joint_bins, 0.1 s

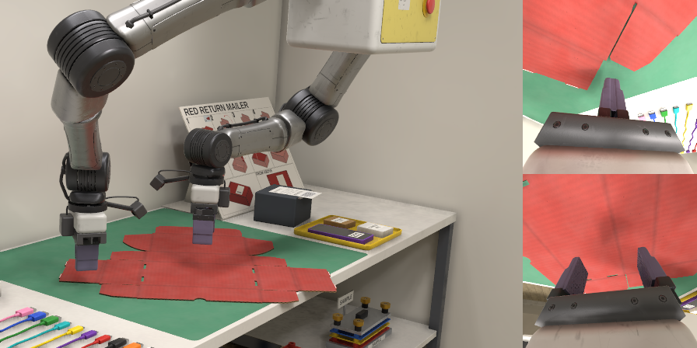R joints 28 2 -86 86 28 -88 51, 270 106 74, 0 -1 -100, 53 -85 1, 80. L joints 43 57 -97 94 53 -49 -74, 354 356 47, 0 0 -100, -80 60 0, 0. Torso joints 561. Camera -702 1506 546, 51 -84 -20, -85 -53 7

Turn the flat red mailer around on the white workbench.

126 119 126 109 127 139 122 217 127 126 128 126 128 129 128 0 128
